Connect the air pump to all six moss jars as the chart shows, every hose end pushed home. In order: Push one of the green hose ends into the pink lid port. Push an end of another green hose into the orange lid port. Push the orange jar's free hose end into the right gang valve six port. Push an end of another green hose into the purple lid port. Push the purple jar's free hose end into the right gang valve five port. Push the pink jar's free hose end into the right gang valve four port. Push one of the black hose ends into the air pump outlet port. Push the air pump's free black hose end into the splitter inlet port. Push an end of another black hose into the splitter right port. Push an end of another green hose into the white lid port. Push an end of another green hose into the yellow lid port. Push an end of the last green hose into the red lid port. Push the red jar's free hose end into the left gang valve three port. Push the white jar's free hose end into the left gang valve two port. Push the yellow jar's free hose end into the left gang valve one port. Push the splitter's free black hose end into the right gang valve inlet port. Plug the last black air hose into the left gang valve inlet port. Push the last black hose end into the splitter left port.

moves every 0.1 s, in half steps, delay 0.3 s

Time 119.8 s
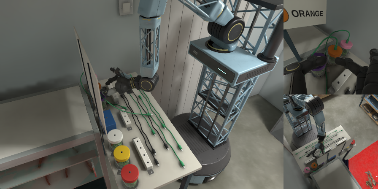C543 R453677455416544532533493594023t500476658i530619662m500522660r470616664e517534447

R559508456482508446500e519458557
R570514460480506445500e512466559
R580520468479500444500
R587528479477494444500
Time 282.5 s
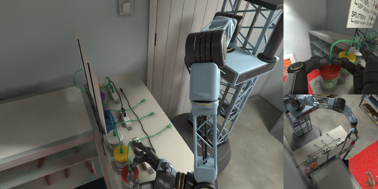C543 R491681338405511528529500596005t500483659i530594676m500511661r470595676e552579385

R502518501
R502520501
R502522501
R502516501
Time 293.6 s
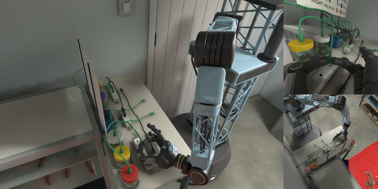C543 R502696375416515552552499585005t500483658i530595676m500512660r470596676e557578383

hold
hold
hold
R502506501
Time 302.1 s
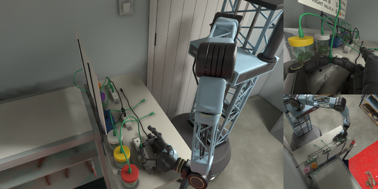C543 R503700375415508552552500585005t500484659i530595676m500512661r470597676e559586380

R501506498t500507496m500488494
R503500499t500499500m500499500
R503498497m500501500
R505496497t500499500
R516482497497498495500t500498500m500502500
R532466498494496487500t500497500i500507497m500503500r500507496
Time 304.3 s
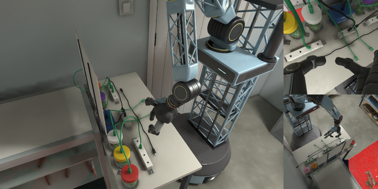C543 R513681396460591515507487599024t500475658i530624657m500523660r470622659e533520442

R486514586501470471500
R483520594501468473500e456514612
R483524600503466473500e455522616
R483526608504462474500e457528616
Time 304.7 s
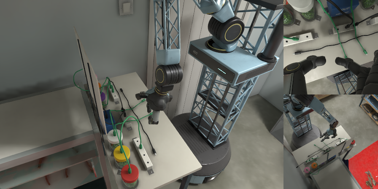C543 R512682410480597509486488598024t500475658i530624657m500523660r470622659e526517463

R482528610504460474500e461534616
R482534612506460477500e463542612
R482540612508460477500e464550600
R484544598509464480500
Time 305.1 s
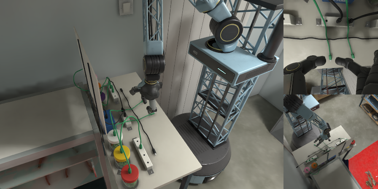C543 R509687431495600508459490591024t500475658i530624657m500523660r470622659e518520486

R489548578508470484500
R494548557508478490500
R494542542506484494500
R497528522503490497500
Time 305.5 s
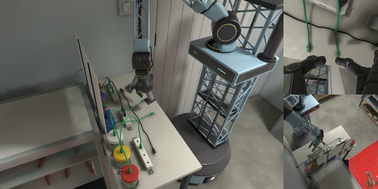C543 R505695452507599513435495576024t500475658i530624657m500523660r470622659e511530506

R499512510503496499500
hold
hold
R500500500
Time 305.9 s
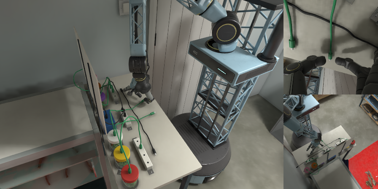C543 R504702460510598517427496568024t500475658i530624657m500523660r470622659e506537511

R500510500
R501520498
R501522498499500502500
R498518499
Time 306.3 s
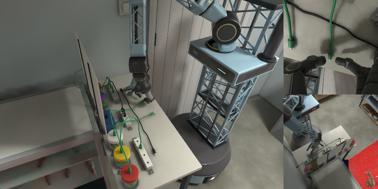C543 R504703460510598517427495568024t500475658i530624657m500523660r470622659e506538510

R500512500
hold
R501502498
hold
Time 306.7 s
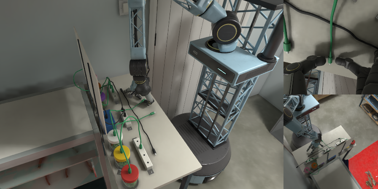C543 R504707460509598517427495568024t500475658i530624657m500523660r470622659e504540509

hold
hold
Rt500504500m500496500
Rt500505500m500495500
Rm500495500
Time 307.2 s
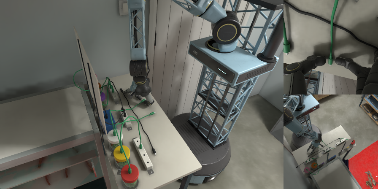C543 R504707459509598517427495568024t500475658i530624657m500523660r470622659e503541508

Rt500504500m500495500
Rm500495500
Rt500503500m500495500
Rt500504500m500495500
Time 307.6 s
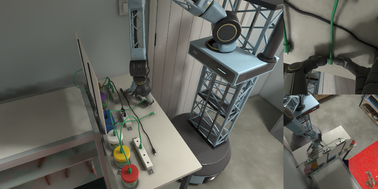C543 R504707459509598517427495568015t500479658i530624657m500518660r470622659e503541508

Rt500504500m500495500
Rt500499500m500499500
Rt500505497i500497503m500490494r500501499
Rt500511493i500493506m500481487r500497502
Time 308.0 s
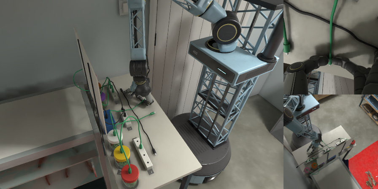C543 R504707459509598517427495568007t500482658i530624657m500513661r470622659e503541508

Ri500493506m500482488r500494505
Rt500513493i500492506m500480488r500494504
Ri500492506m500480487r500497502
Rt500514492i500492506m500479487r500499501
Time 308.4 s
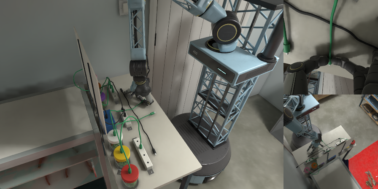C543 R504707459509598517427495568006t500482658i530620661m500511660r470618663e503541508

Ri500492505m500478486r500501499
Rt500514491i500492505m500477485r500502499
R503490492499504502500t500515491i500492505r500501499
R506470477499508504500i500492505m500476484r500501499
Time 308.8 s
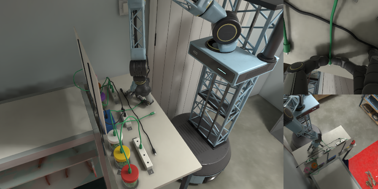C543 R504707459509598517427495568005t500483658i530613666m500512660r470610669e503541508

R510450453497516508500t500516490i500492505m500475483
R514442427496526511500i500494503r500496502
R516446402495534515500t500517489i500495503m500474482r500495503
R521456380496540520500i500496502m500474481r500494504
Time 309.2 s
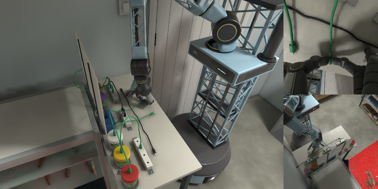C543 R505703456508598516430494571005t500483658i530605671m500511661r470610669e505538507

R524466373496542520500i500496502r500493504
R523472375497542520500
R520476382499540521500i500497501r500498501e519492399
R520476384499538521500i500497501r500498501e521498399
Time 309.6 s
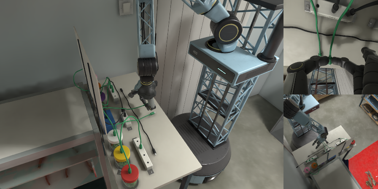C543 R509693435499599513452489587005t500483658i530599675m500511661r470605672e511529493

R521478387501536523500e527500395
R518480394499532527500e537496388
R515484404499528529500e545496391
R511486417498524531500e549498396
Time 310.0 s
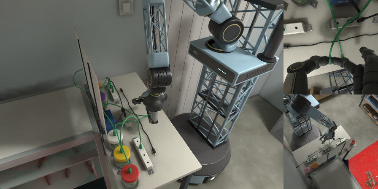C543 R513688411489598514481484597005t500483658i530595676m500511661r470600674e515526471

R506490432499520535500
R504494444499516542500
R504496451500512544500
R502498456501510547500
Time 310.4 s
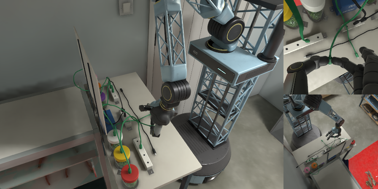C543 R516685392473595518504483598005t500483658i530594676m500511661r470599675e524525449

R497500459501508549500
R497502459501508553500
R499502460505510554500
R498502457506512557500
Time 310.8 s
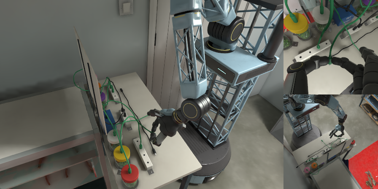C543 R515684382447582522518486597005t500483658i530594676m500511661r470599675e535528429

R496504456508512558500
R492508460511514556500
R489514463513514555500
R482524471513512549500
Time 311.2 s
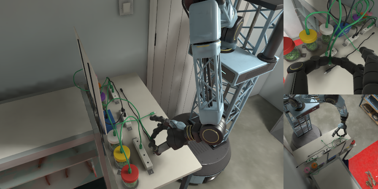C543 R514684373423557529530493595005t500483658i530594676m500511661r470599675e546540407

R477534482511510542500
R471540492509508530500
R470540501508506522500
R480526504
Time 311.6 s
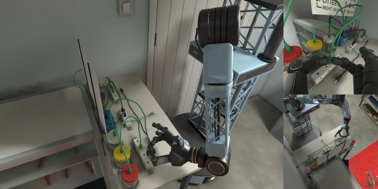C543 R511686366412525540541498591005t500483658i530594676m500511661r470599675e558562388

hold
R499500502
hold
hold
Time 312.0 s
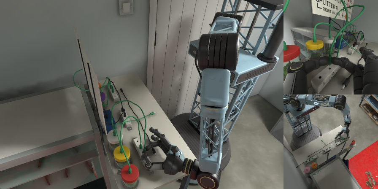C543 R506693366411512545545500589005t500483658i530594676m500511661r470599675e560578381

hold
R499500502
hold
hold
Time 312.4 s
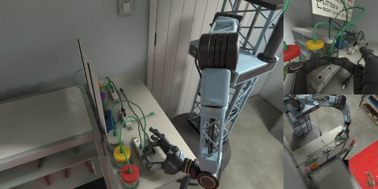C543 R506693366411512544545500590005t500483658i530594676m500511661r470599675e560578381

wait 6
R499506502497500495500
R499510502493500489500
R499508502
R500504500
R502506501
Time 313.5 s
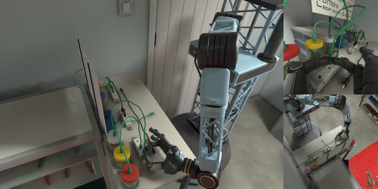C543 R506694366411514544545500590005t500483658i530594676m500511661r470599675e560578382

R500504500
R499506502
R500506500
R500508500
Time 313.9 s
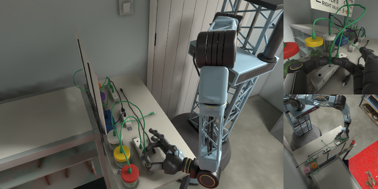C543 R506695366412517544545500590005t500483658i530594676m500511661r470599675e558577382

R500508500
R500508500
hold
hold
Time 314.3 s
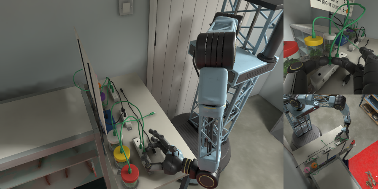C543 R506696366412517544545500589005t500483658i530594676m500511661r470599675e558578382

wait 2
R502506501
R502510501
R503514499
R503516499
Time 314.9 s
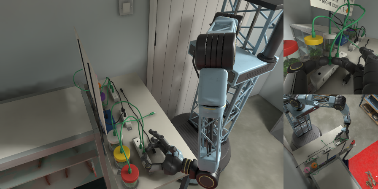C543 R506697366412517544545500590005t500483658i530594676m500511661r470599675e558579382

R503520499
R502520501
R502516501
R500514500
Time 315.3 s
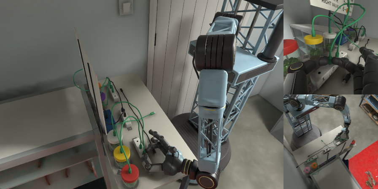C543 R506698366412517544545501589005t500483658i530594676m500511661r470599675e558580382

hold
hold
hold
hold
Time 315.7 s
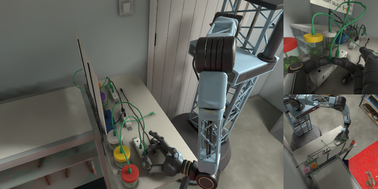C543 R506699366412517544545501589005t500483658i530594676m500512661r470599675e558582381

R502504501t500511493m500481488r500499500
R503498499t500503499m500495498r500499500
R503496499t500499500m500501500r500501500
R507492498499500497500r500501500
R520478496498498493500t500499500m500501500
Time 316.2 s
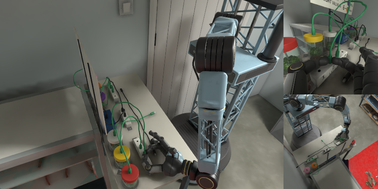C543 R506699366412517544545500590005t500483659i530594676m500511661r470598675e558581381

R532464498497494484500t500498500m500502500
R536458506494488473500t500496500i500506497m500505500r500504497
R531458515491484463500t500493499i500516491m500508499r500513492
R518462527492482455500t500493499i500520488m500509499r500516490
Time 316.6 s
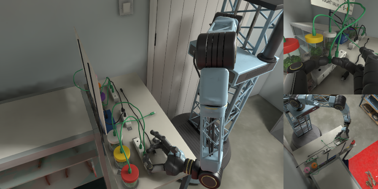C543 R509696365412521543543499590007t500482659i530594676m500512661r470600675e559578382

R508466534493482451500t500496500i500519488r500516489
R499470540496482448500i500515489r500512491
R497472541499482447500r500509492
R496474543499482447500i500506495
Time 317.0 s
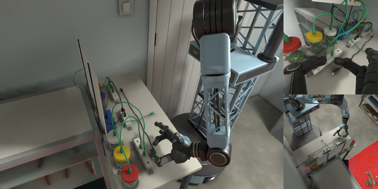C543 R515689369416545530531494595021t500476658i530611667m500521660r470613667e554556392

R494476542501484448500r500503498
R496480545503484448500r500503497
R496484545504484451500r500505496e461442609
R495492553503484453500e461456603
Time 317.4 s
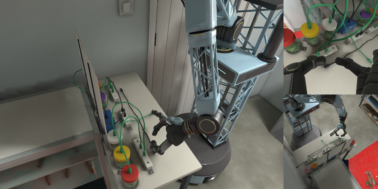C543 R515684376434573519515487598024t500475658i530623658m500523660r470620661e544534414

R496498562503486454500e460466600
R497504566501486458500e471472587
R498510569500484462500e487474571
R500514570499484466500e485480563
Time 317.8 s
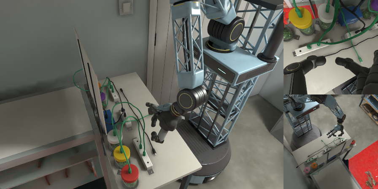C543 R516681386459590515498483598024t500475658i530624657m500523660r470625657e536522435

R499518573498486468500e468496571
R499522578500486468500
R501526580501484466500
R501528580503484467500
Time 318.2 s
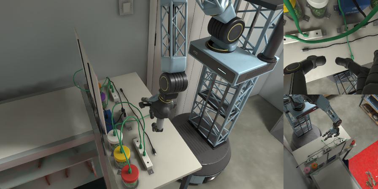C543 R516683400481597511483485597024t500475658i530624657m500523660r470625657e532517450

R501536587503482467500
R501544587503482465500
R502550577504484470500
R501550559504486476500
